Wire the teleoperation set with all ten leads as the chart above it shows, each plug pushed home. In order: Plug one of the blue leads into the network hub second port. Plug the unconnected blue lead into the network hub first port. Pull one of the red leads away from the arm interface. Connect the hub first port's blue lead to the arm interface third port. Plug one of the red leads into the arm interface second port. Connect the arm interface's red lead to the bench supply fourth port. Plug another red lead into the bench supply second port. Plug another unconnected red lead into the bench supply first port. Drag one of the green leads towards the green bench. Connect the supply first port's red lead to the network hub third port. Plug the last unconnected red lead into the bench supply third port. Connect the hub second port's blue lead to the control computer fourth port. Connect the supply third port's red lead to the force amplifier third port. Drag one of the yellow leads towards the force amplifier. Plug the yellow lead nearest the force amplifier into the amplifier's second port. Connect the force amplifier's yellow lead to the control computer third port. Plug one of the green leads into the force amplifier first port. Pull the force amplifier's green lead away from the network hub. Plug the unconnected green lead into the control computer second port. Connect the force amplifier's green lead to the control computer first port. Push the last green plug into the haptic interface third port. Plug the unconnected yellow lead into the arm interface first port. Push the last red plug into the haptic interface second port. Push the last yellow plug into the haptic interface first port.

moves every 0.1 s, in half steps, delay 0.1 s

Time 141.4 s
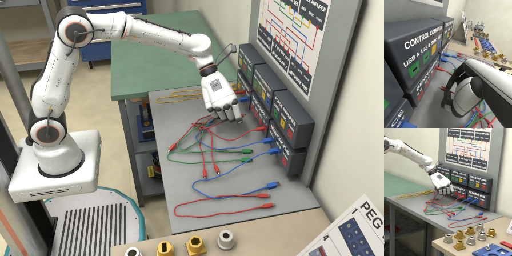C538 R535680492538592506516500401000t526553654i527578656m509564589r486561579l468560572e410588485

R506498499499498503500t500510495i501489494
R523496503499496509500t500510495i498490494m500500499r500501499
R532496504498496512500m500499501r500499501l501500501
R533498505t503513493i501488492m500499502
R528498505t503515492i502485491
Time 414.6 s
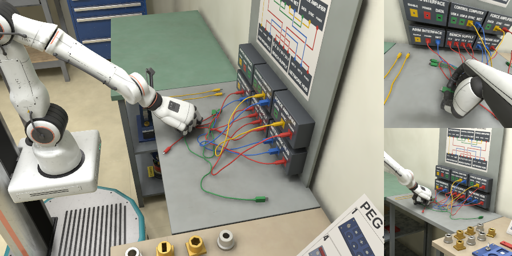C538 R487694501509591540597500477000t525551654i526582656m509562594r486558584l470558576e364578471

R498480501t502523488i504478487m500501497
R500468500t502522488m500501497r500502498l500501498
R499464498t502519491i504481490m500502498r500502498l500501498
R497470499500504500500t501515493i502485492m500502498r500502498
R496472502500510500500t500511495i499489494r499502498
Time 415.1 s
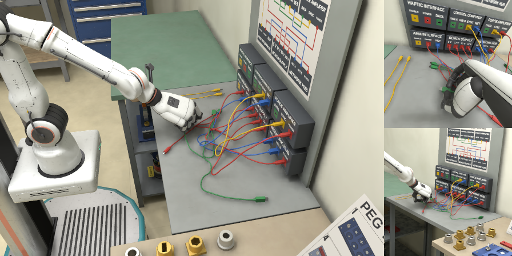C538 R487688501509591540597500477000t526551654i529582657m509563590r486560580l469559573e360578470

R498474501500514500500t500512494i498488493
R497474499498516501500t502515493i501485492
R497472499499516503500t503518491i503483490
R497464499499520503500t503520490i504481489
R497456499498524501500t503522488i504479487m500500501
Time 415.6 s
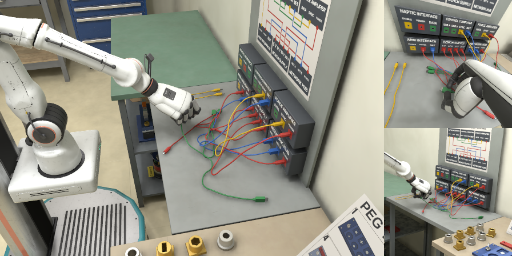C538 R486681501514591538594501465001t524551655i526582657m509564588r485561579l469560571e353579468

R496450500498526501500t504525486i505476485
R496442500498530501500
R496436500499534503500t504525486
R496432500499534503500
R494434501499534503500
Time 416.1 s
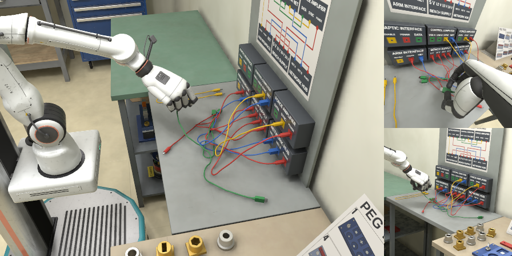C538 R485666501523592532580501441001t524551655i527582657m509564589r485561579l469560571e347581463

R494434502499534503500
R499436498499534503500
R508442488498536505500
R526454474498534505500
R551474452500528504500
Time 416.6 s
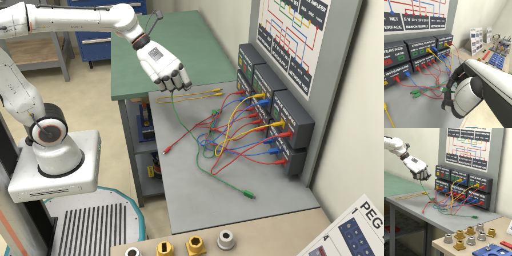C538 R486648499532592522556501417001t523551655i527582657m509564589r485561579l469560571e352580461

R569490433500524504500
R576498424499522503500
R578500423500522500500
R576502424500520500500
R577502426498520501500
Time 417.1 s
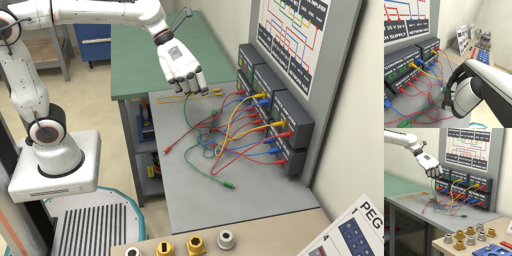C538 R504644481533593515535502406001t523551655i527582657m509564589r485561579l469560571e368578470

R577502426497520499500
R575502426497522499500
R571502428498522501500
R569504438500520500500
R567514454499512498500
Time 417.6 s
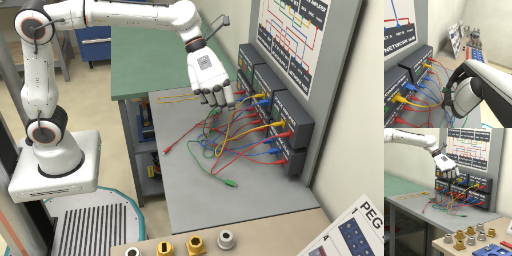C538 R525645461534594508516503401001t523551655i527582657m509564589r485561579l469560571e392580474

R563524475497506497500
R561534495
R549534507499500498500
R524520505
hold
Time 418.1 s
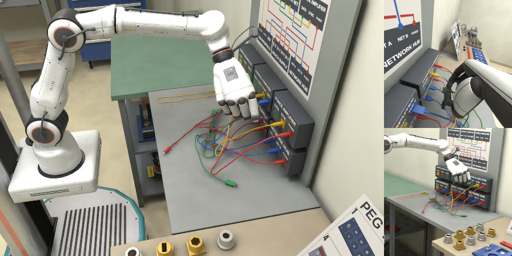C538 R543652455534594505509502400001t523551655i527582657m509564589r485561579l469560571e410587475

R496496502t503524487
Rt502520490i503480489m500500498
Rt502516492i502484491m500501497r500501498l500501499
Rt501512494i501488493
Rm500499500r500501499l501500500
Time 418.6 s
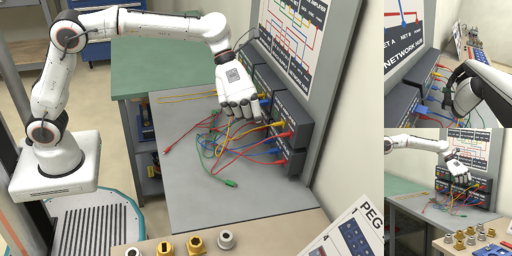C538 R543652455535594505510502400001t523551655i527582657m509565587r485561578l468560571e410587475

Rr500500501l501499501
R503498501501502497500
R519498503502506490500
R533498505503508486500m500500501
R535500507t502513494i503486493
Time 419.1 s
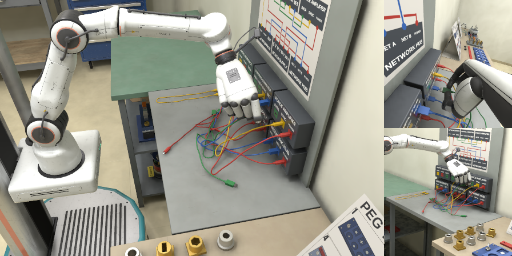C538 R545652456538592505508502400001t523551655i525582657m509564587r486562579l468560571e411587475

R528498505t502516492i503484491m500500501
R519498503t503518491i504482490
R510498502t503521489i504480487
R504498500501500497500t502520490i503481488
Rt501515493i499486492m500501499r500501499
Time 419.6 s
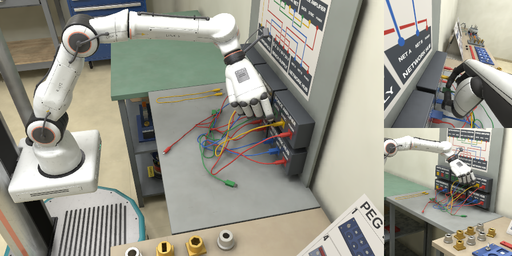C538 R553652457541591505506503400000t523551655i530581657m509564588r486562579l468560571e417591476

Rt503512494i500488493
hold
Rm500500501r499500500
R502498499
R507496501
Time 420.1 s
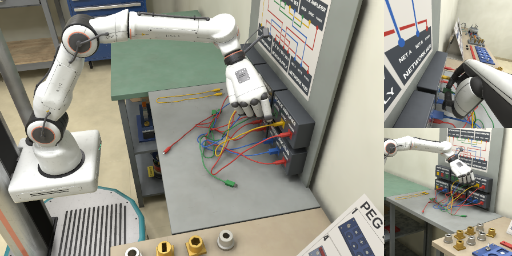C538 R553652457542591505506503400001t522551655i526581657m509565588r486562578l468560571e417591476

R509498501
R507498501
Rt503514493i502487493
Rt504516492i503484491r500499500
Rt505519491i504482490l501499501
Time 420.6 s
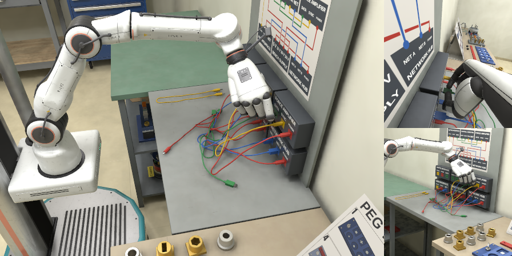C538 R555652458542591505505503400001t521551655i526582657m509565589r485562579l468560571e419592476

Rt505521489i504480488
Rt505523487i503478486
Rt506523487i501477485
Rt507524486i502476484
R503500501
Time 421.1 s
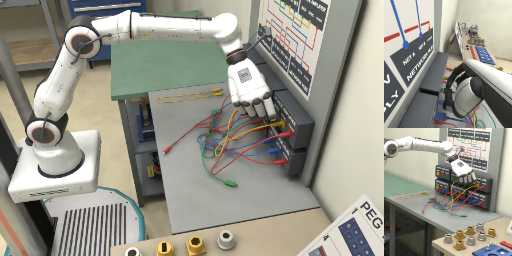C538 R555652457542591505505503400000t520552654i528582657m509565589r485561579l469559572e419592476

R503500501t509522488i504478486r500501500
Rt509520489i504480488
R500498500t509523488i505478486
Rt509525486i505476484
hold
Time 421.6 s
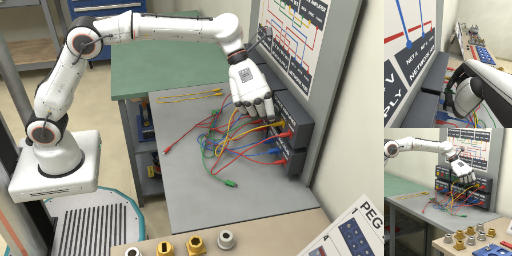C538 R556652458542591505505503400001t519551655i525582657m509565589r486561579l469559572e420592476

hold
hold
hold
R503496501
hold
R505496502
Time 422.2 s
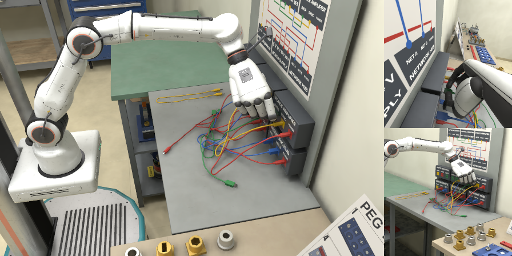C538 R556652458542591505505503400000t520551655i527582657m509565589r486561579l469559572e420593476

hold
R508498503
R510498502
hold
hold
hold
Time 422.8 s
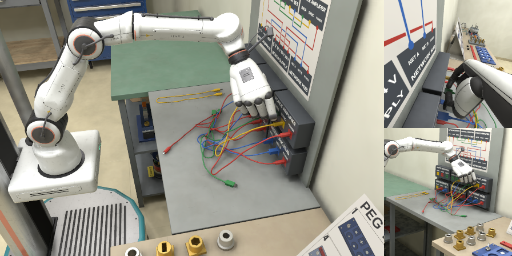C538 R556652458542591505505503400000t520552655i527582657m509565589r486561579l469559572e421593476

R505498502500500500500t507519490i502481489
Rt503507497i501493497
R503498501t500499500i501500500
R500498500i501501500
R496498500500498500500t500497500i500502500
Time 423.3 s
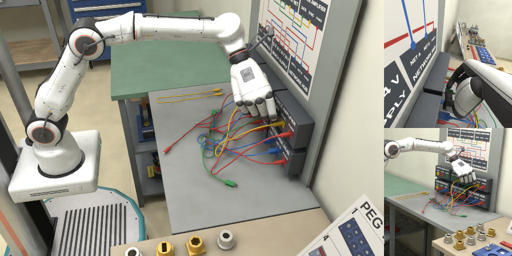C538 R557652458542591505505503400001t520551655i526582658m509565589r486561579l469559572e421593476

R490500498498496501500t500497500i500503500
R481500495498490501500t500496500i500504500
R473502494497484503500t502498500i499503499m500498507r500497504l501498505
R472500495496484502500t503498500i499503499m500499508r500497505l500499504
R476502495498486501500m500499508r500497505l500499504
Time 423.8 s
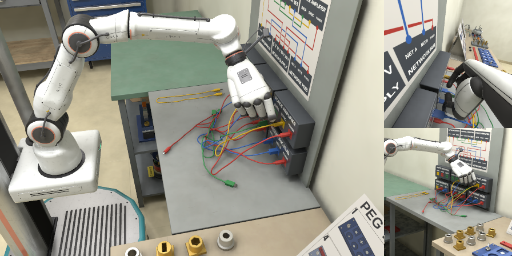C538 R554652458540591507513502401006t520547654i526586657m509564590r486561580l469558573e416590475

R484500498499492503500t502500500i499500500m500499507r500497505l500500504
Rm500499507r501497505l501500504
R497498499500500500500t501500500m500499505r500498504l501500502
R499498498t501500500m500500503r500500503l501500502
Rm500500503r500500503l500500502
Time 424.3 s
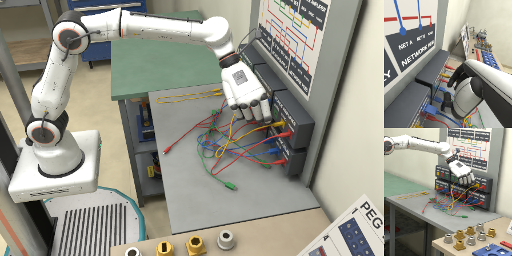C538 R550653457539592508519501402006t523547654i525587657m509562603r486555589l469557580e412588474

Rt501501500i501498500r500502504l501498505
Rt501505500i501494500
Rt500505500
Ri500494499
Rt500503500i501494499
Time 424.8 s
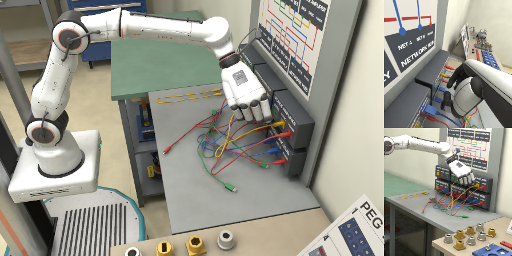C538 R551653457539592508519501402000t525550654i526582657m509562605r486557594l470555585e412588474

Ri500495500
Rt500503500i500495500
Rt500504500i500496500
Rt500504500
Rt500504500
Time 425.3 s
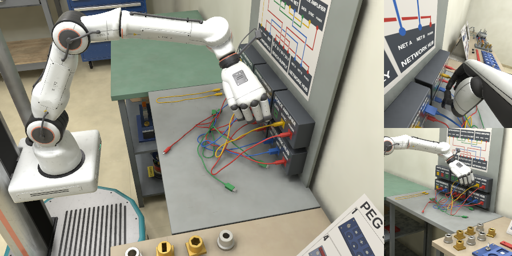C538 R551653457539592508519501402000t524555655i526576657m509562605r486557594l470555585e412588474

Rt500500499
Rt500504497i501494497m500500496r500500496l500500496
Rt500502499i500496499m500499495l501500496
Rt501505498i501494497m500500495r500500496
Rt500502500i500498499m500500495r500500496l501501496
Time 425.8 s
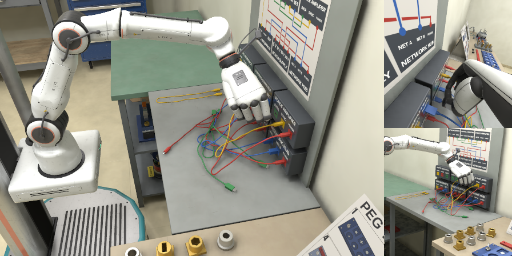C538 R551653457539592508519501402000t524556654i527573657m509561601r486557590l470556582e412588474

Rm500500496r500500496
Rt500502499i500499499m500501497r500501497l500501497
Rr499502498
Rr499502499
hold
R500498500t500501499
R504498500
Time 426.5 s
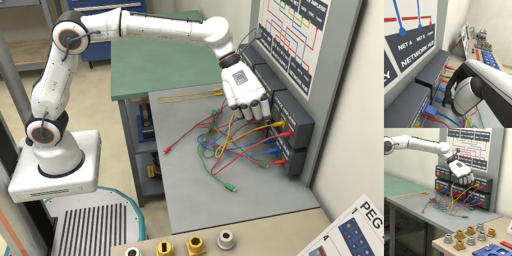C538 R551653457539592508519501402000t524556654i527574657m510562596r486559585l470557578e412588474

R507498501
R508498503
R507498501
R507498501
R504498500i501499499
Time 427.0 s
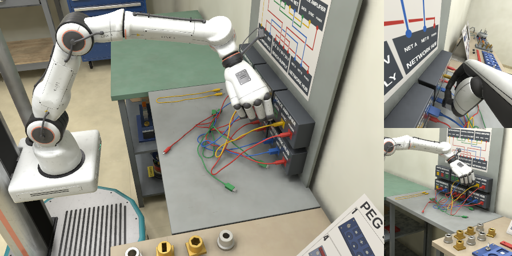C538 R553653458539592508519501402000t524556654i527574657m510562596r486559585l470557578e414589475

hold
R497498499r500500501
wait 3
Rm499500501l501500501
Rt500497500i499504500m499499504r500499503l501500502
Rt500491500i498511500m500500503r500499506l500500504
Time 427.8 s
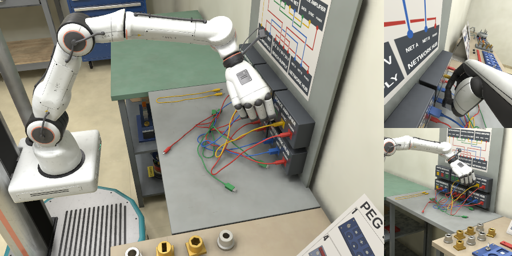C538 R553653458539592508519501402000t524556654i527574656m509562596r486558586l470557578e415589475

Rt500489501i498514500m500500503r500499507l500500504
Rm500500503r500500503
Rt500497500m500500503r500500502l500500502
Ri499503501m500500503l500499502
Rm500500503
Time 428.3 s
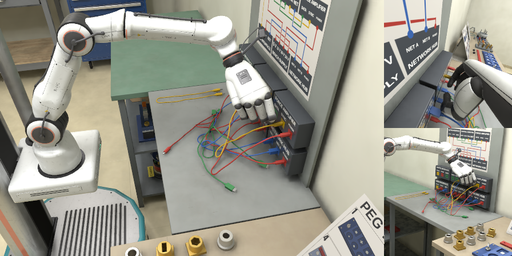C538 R553653458539592508519501402008t524545655i525587656m509562602r486557593l469557583e415589475

Rm500500503l501499501
hold
hold
hold
R497498497
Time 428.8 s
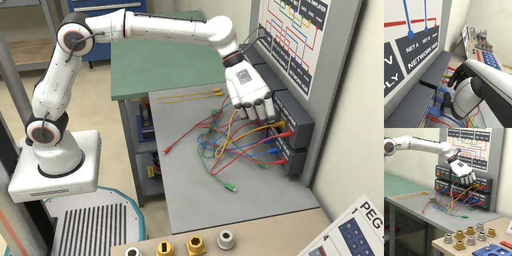C538 R553653458539592508519500402008t524545654i525588656m509562605r486557594l470556584e415589475

R492494497
R485488496
R479482496
R474478496
R473478494i500499500
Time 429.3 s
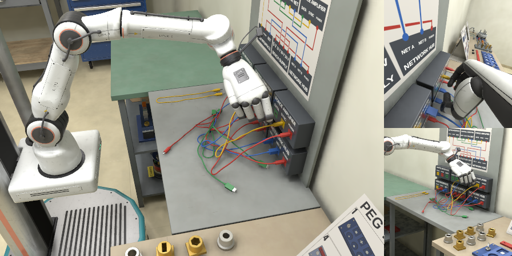C538 R551651457539592508519501402009t524545654i525589657m509562605r486557594l470556584e412588474

R476482495
hold
hold
hold
hold
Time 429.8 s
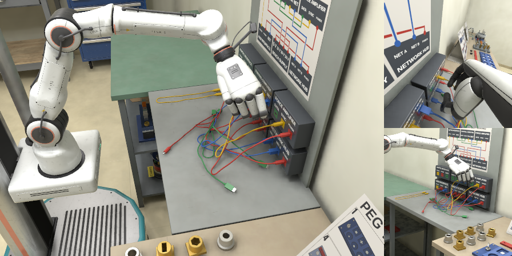C538 R547647456539592508519501402008t524545654i525589657m509562605r486557594l470556584e408586474

R467488488
R438482477500502500500
R441488469499512498500
R461508469500522500500
R464520461501530502500
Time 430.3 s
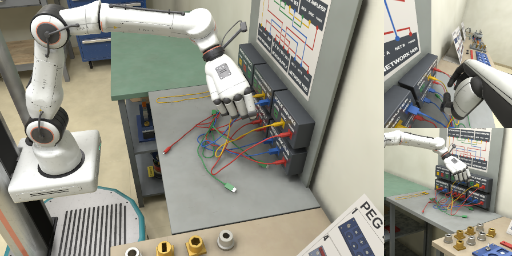C538 R537645452540591507516500401008t524545654i525589657m509562605r486557594l470556584e399582473

R454522450501534502500
R450522445501534502500
R451524447499536503500
R455524452499536503500
R457528455499534503500
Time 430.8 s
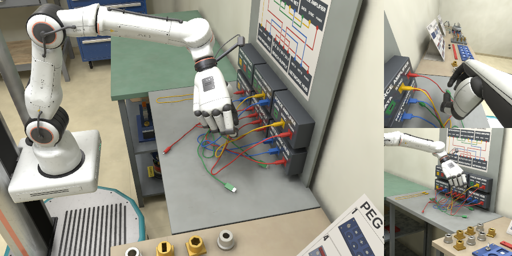C538 R526651438540592495485501401008t524545654i525589657m509562605r486557594l470556584e398582472

R462536458499532503500
R466550460499528503500
R475574472498516501500
R482592484500506500500
R490596491
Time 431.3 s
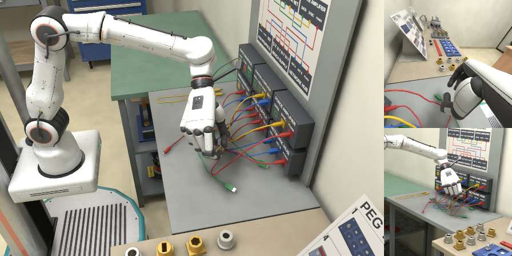C538 R516664427537592485461501408008t524545654i525589657m509562605r486557594l470556584e401583470

R497580497
R498546501
hold
hold
R498498501
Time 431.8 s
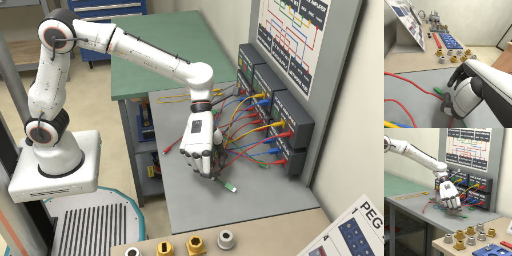C538 R515681426537592485460501408008t524545654i525589657m509562605r486557594l470556584e406585470

hold
R503504497504506498500
R510512489510516493500
R517520484516524491500
R519520483518526490500
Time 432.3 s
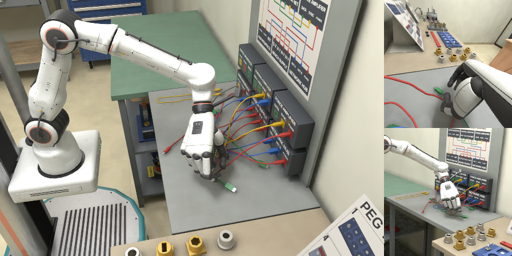C538 R517683425538592486455505411008t524545654i525589657m509562605r486557594l470556584e408586469

R515518485517524488500
R512516486513520490500
R509518490508512494500i500499500
R506526493506504498500
R502524495
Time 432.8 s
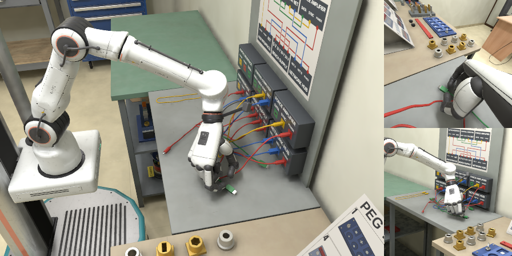C538 R522688422542590490439520424008t524545654i525589657m509562605r486557594l470556584e415590466

R499516498500500500500
R498508501
hold
Rt500500501
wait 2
R500502500495506504500
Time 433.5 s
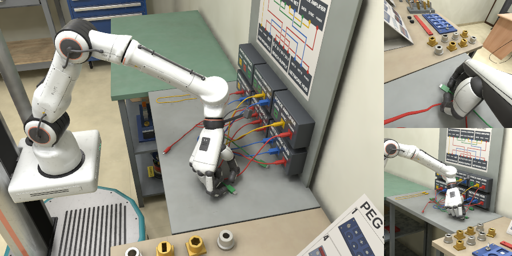C538 R522692421542590491439521424008t524545655i525588657m509562605r486557594l470556584e417591466

R502502499491512508500t501501500
R504502498490514511500
R504502498490516511500
R503502497486518513500
R503502497484520513500t500500499
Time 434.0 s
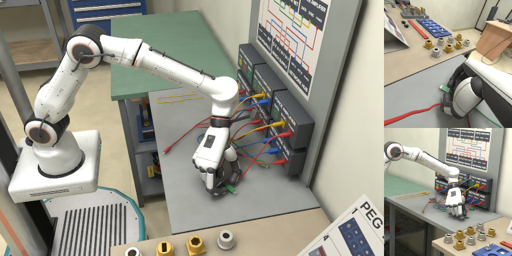C538 R522693420534592480430511430007t525546655i525588657m509562605r486557594l470556584e424596467

R502506499489514509500t499500499
R501508502
hold
hold
R497506499t499505500i500495500
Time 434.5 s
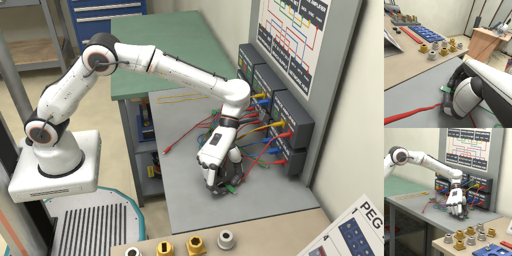C538 R523694420526592470423501436008t525546654i525587656m509562605r486557594l470556584e432602468

R498508501
hold
Rt499499501i500501501
Rt500502499i501496499m500500498r500500499l500500499
Rt500507496i501491496m500499495r500500496l500500496
Rt500512495i502487494l501501496
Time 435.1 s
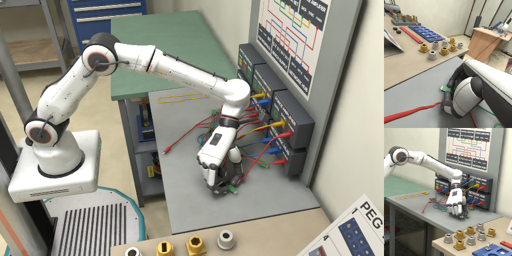C538 R523694420526592470423501436002t525549654i526583656m509562605r486557594l470556584e432602468

Rm500500495r500500496l501501496
Rm500500495r500500496l501501496
Rt500512495r500500496
R497504499t501515494i503486493m500500496r500501496l500501497
R497492497t502523489i504480488m500500496r500501496l500501497
